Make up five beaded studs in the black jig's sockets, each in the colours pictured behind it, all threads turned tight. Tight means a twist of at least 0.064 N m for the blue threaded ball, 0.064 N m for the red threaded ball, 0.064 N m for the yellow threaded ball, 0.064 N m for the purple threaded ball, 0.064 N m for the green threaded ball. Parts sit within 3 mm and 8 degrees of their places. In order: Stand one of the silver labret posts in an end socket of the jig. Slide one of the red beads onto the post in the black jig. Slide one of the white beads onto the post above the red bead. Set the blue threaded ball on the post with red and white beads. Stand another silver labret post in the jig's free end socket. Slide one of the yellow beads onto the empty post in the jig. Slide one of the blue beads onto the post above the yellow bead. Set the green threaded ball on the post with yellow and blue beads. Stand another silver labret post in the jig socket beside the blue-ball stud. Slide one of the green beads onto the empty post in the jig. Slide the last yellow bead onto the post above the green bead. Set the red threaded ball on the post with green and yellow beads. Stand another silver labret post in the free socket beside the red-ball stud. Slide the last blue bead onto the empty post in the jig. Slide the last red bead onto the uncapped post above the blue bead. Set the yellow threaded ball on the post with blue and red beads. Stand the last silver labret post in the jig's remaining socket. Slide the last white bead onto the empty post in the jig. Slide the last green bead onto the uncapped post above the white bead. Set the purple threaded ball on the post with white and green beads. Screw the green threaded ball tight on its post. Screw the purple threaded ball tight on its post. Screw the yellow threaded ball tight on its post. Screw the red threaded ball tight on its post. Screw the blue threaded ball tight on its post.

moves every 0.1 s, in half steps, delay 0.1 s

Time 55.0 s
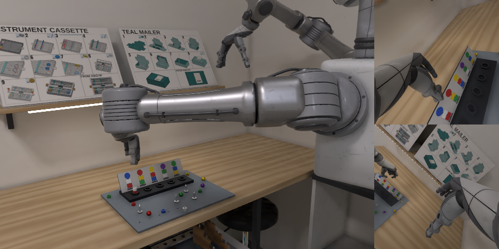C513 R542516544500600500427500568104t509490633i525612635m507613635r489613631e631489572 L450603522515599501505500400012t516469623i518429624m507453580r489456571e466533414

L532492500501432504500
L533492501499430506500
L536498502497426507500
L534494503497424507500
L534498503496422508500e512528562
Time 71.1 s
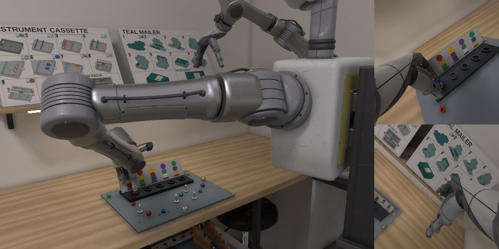C513 R520516560500600500427500568104t509490633i525612635m507613635r489613631e609489588 L450616496518598509537502407003t517463622i519437624m507452570r489454562e446527389

Lt500496499m499501502r500501502
Lt500496499m499501503
Lt500496499
hold
L506500501
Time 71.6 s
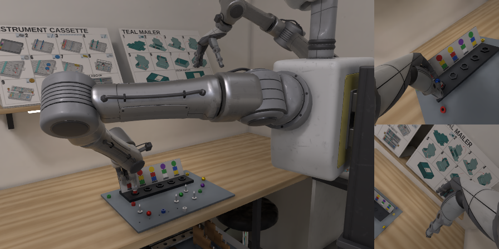C513 R520516560500600500427500568104t509490633i525612635m507613635r489613631e609489588 L450616496519598509537502407003t517463622i519436624m506453573r489455564e446527389

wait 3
Lt500498499i500502499
Lt500500501i500501500
Lt500501500i500499500
hold
Lt500501500i500499500
Lt500501500i500498500
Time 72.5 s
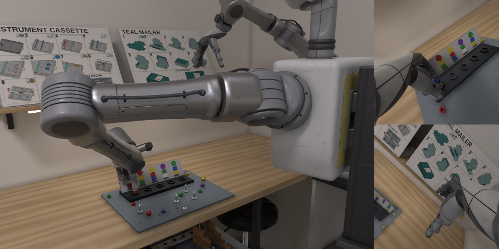C513 R520516560500600500427500568104t509490633i525612635m507613635r489613631e609489588 L451617496519598509537502407005t517465622i519435624m506453573r489455564e446527389

Lt499504500i499495500
Lt499505500i499496500
Lt500503500m500500501r500500501
Lt500500499m500500504r500501504
Li500500499m500500505r500501505
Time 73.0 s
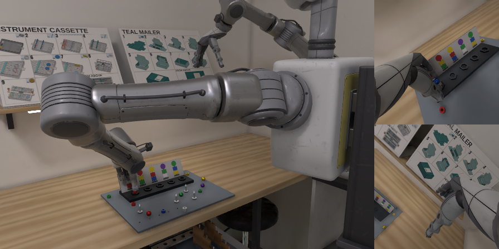C513 R520516560500600500427500568104t509490633i525612635m507613635r489613631e609489588 L451617496519598509537502407011t516469623i518430624m506453573r489455565e446527389

Lt500499500m500500505r500501505
L511488502498502501500
L528470505500504503500m500500502r500500502
L556468510500508507500i500501500r500500501
L589480516499514513500m500500501
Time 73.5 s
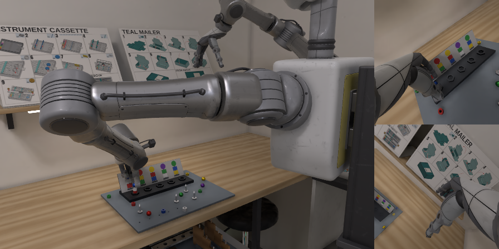C513 R519516560500600500427500568104t509490633i525612635m507613635r489613631e609489588 L456612497516598508534502406010t517468622i518430624m507453579r489456571e446526389

L610492521498516514500m500500501
L617496523499518516500
L617500523500518514500e489542561
L615504522500518514500e490542573
L597512517501514512500e494542572
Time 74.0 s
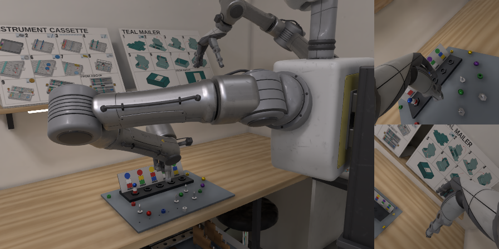C513 R520516560500600500427500568104t509490633i525612635m507613635r489613631e609489588 L482612502505600506520505402010t517468622i518431624m507453580r489456571e444534398

L570520512501510509500e499544554
L541520506502508506500
L517510500
hold
hold
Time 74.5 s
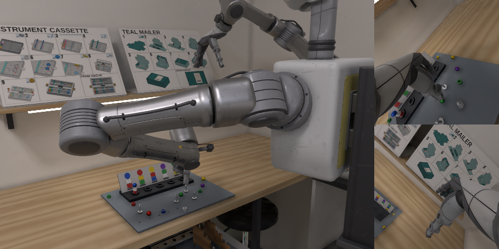C513 R520516560500600500427500568104t509490633i525612635m507613635r489613631e609489587 L495616505499600507512507401010t517468622i518431624m507453580r489456571e444543410

hold
hold
hold
L499498498
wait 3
L503510498
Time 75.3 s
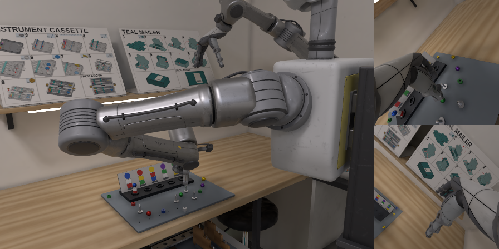C513 R520516560500600500427500568104t509490633i525612635m507613635r489613631e609489587 L495616504499600507512507401010t517468622i518431624m507453580r489456571e444543410

L503520498
L503526498
L502526499
L500524497
L502516499
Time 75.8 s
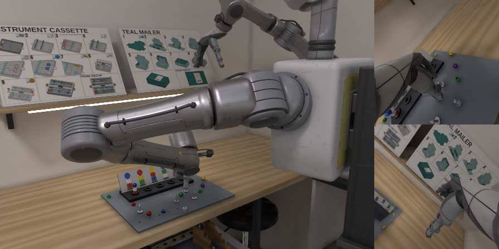C513 R520516560500600500427500568104t509490633i525612635m507613635r489613631e609489587 L495621504499600507512507401010t517468622i518431624m507453580r489456571e445547409

L502510499
L502504499
L502502499
hold
hold
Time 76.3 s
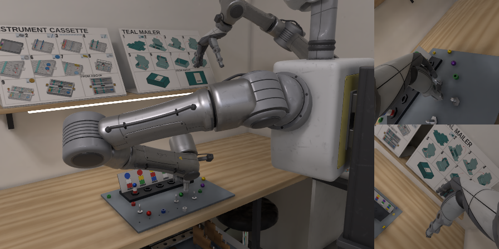C513 R520516560500600500427500568104t509490633i525612635m507613635r489613631e609489587 L495624504499600507512507401010t517468622i518431624m507453580r489456571e445550409

hold
Lt500496500i500503500
Lt501495500i501505500
Lt501495500
Lt501495500i501505500
Lt501495500i500505500
Lt501495500i500505500
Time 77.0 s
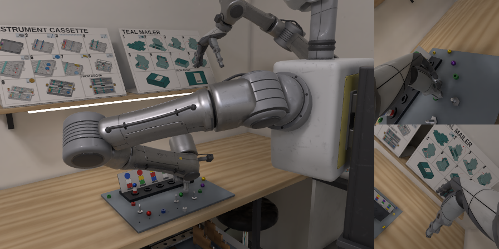C513 R520516560500600500427500568104t509490633i525612635m507613635r489613631e609489587 L495624504499600507512507401001t518462623i519436624m507453580r489456571e445550409

Lt501495500i500505500
Lt501495500i501505500
L502488499t500498499i500502499
L501468502t501495498i501505497m500500498r500500498
L498460521t501493496i501508495m500500496r500500497
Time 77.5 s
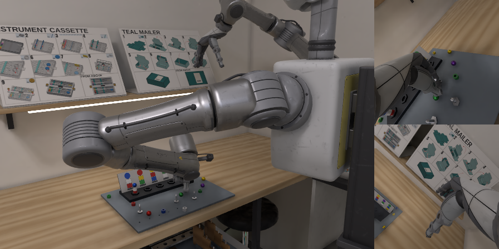C513 R520516560500600500427500568104t509490633i525612635m507613635r489613631e609489587 L495623504499600507512507401000t518458623i519439625m507453580r489456571e445549409

L492468552498502501500r500500497e492464552
L487480575t501492497m500500497r500500497e495470569
L485492584500502500500t501492497m500500497r500500497e501484570
L488502570t501492497m500500497r500500497e503494557
L493508546500502500500t501492497m500500497r500500497e503500539
